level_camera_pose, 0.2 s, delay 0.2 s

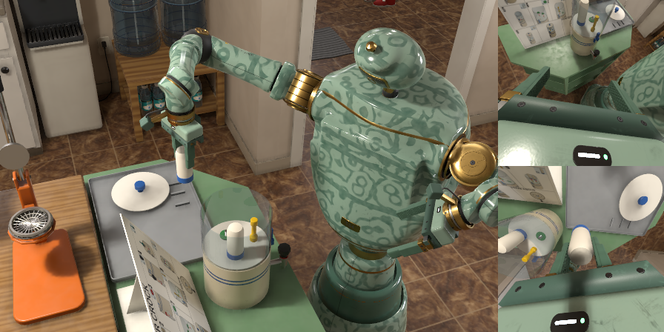R -144 954 1156, 1 100 0, -63 1 78, 39. L 331 928 887, -70 67 25, 33 0 94, 110. Base. Camera 1266, 1 65 76, 100 -2 0
R464738539501600500437501578039 L583732472430567525533500594110 B500500500

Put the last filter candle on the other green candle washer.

R481726524501600499405501532029 L583732472429566525533500594110
